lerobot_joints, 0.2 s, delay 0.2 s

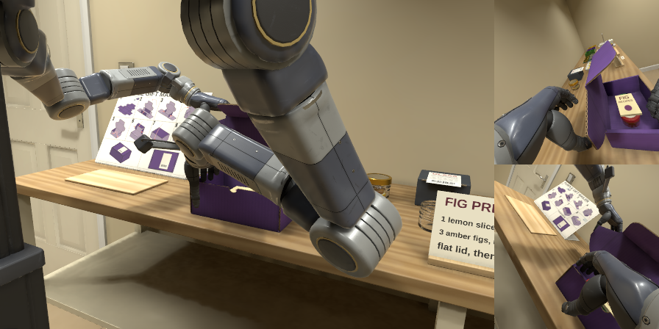R joints 28 32 -95 111 -9 -65 51, 411 83 75, 30 19 -93, 80 48 36, 78, tips 15 2 125, 21 99 124, 4 91 125, -13 92 122, -27 93 108. L joints 32 71 -62 46 111 -77 -58, 615 135 165, -10 -39 -91, -42 85 -32, 74, tips 15 -2 125, 21 -92 126, 4 -91 125, -12 -92 121, -28 -93 108. Torso joints 634. Base. Camera -258 -387 329, 86 45 -23, 46 -89 2
{"right_j1.pos": 27.8, "right_j2.pos": 32.4, "right_j3.pos": -94.5, "right_j4.pos": 111.2, "right_j5.pos": -9.0, "right_j6.pos": -65.1, "right_j7.pos": 50.9, "right_grip.pos": 81, "right_thumb_x.pos": 15.0, "right_thumb_y.pos": 2.5, "right_thumb_z.pos": 124.7, "right_index_x.pos": 21.2, "right_index_y.pos": 98.6, "right_index_z.pos": 124.1, "right_middle_x.pos": 3.8, "right_middle_y.pos": 91.4, "right_middle_z.pos": 125.0, "right_ring_x.pos": -12.8, "right_ring_y.pos": 92.4, "right_ring_z.pos": 121.5, "right_little_x.pos": -27.2, "right_little_y.pos": 93.4, "right_little_z.pos": 107.7, "left_j1.pos": 31.9, "left_j2.pos": 70.6, "left_j3.pos": -61.5, "left_j4.pos": 45.6, "left_j5.pos": 111.4, "left_j6.pos": -77.2, "left_j7.pos": -57.8, "left_grip.pos": 77, "left_thumb_x.pos": 15.4, "left_thumb_y.pos": -2.4, "left_thumb_z.pos": 124.7, "left_index_x.pos": 20.9, "left_index_y.pos": -91.7, "left_index_z.pos": 125.5, "left_middle_x.pos": 3.8, "left_middle_y.pos": -91.5, "left_middle_z.pos": 125.3, "left_ring_x.pos": -12.4, "left_ring_y.pos": -92.0, "left_ring_z.pos": 121.5, "left_little_x.pos": -27.6, "left_little_y.pos": -93.0, "left_little_z.pos": 107.8, "t1.pos": 634.2, "forward.pos": 0.0, "left.pos": 0.0, "turn_left.pos": 0.0}

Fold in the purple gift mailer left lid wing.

{"right_j1.pos": 30.4, "right_j2.pos": 30.9, "right_j3.pos": -97.1, "right_j4.pos": 108.0, "right_j5.pos": -9.6, "right_j6.pos": -62.3, "right_j7.pos": 50.9, "right_grip.pos": 69, "right_thumb_x.pos": 15.0, "right_thumb_y.pos": 2.3, "right_thumb_z.pos": 124.7, "right_index_x.pos": 21.1, "right_index_y.pos": 85.3, "right_index_z.pos": 125.7, "right_middle_x.pos": 3.8, "right_middle_y.pos": 91.0, "right_middle_z.pos": 125.0, "right_ring_x.pos": -12.8, "right_ring_y.pos": 91.8, "right_ring_z.pos": 121.5, "right_little_x.pos": -27.7, "right_little_y.pos": 92.7, "right_little_z.pos": 108.3, "left_j1.pos": 31.4, "left_j2.pos": 70.8, "left_j3.pos": -61.4, "left_j4.pos": 44.4, "left_j5.pos": 111.4, "left_j6.pos": -77.0, "left_j7.pos": -58.0, "left_grip.pos": 78, "left_thumb_x.pos": 15.4, "left_thumb_y.pos": -2.3, "left_thumb_z.pos": 124.7, "left_index_x.pos": 21.1, "left_index_y.pos": -91.8, "left_index_z.pos": 125.6, "left_middle_x.pos": 3.7, "left_middle_y.pos": -91.3, "left_middle_z.pos": 125.3, "left_ring_x.pos": -12.3, "left_ring_y.pos": -91.4, "left_ring_z.pos": 121.5, "left_little_x.pos": -27.6, "left_little_y.pos": -92.8, "left_little_z.pos": 108.2, "t1.pos": 633.1, "forward.pos": 0.0, "left.pos": 0.0, "turn_left.pos": 0.0}
